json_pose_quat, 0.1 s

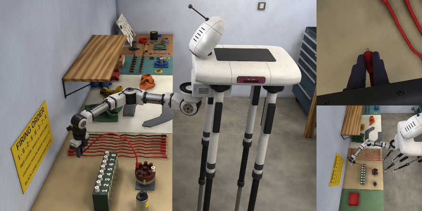R 852 196 74, 11 -4 -99, -38 -92 -1, 13. Base. Camera 344 1630 1202, 4 -87 -49, -100 -5 0
{"arm": {"position": [0.852, 0.196, 0.074], "rotation": [0.008, 0.979, -0.195, 0.059], "gripper": 0.013}, "base": [0.000, 0.000, 0.000]}

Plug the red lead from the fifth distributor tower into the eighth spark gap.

{"arm": {"position": [0.809, 0.207, 0.103], "rotation": [-0.013, 0.981, -0.186, -0.046], "gripper": 0.000}}
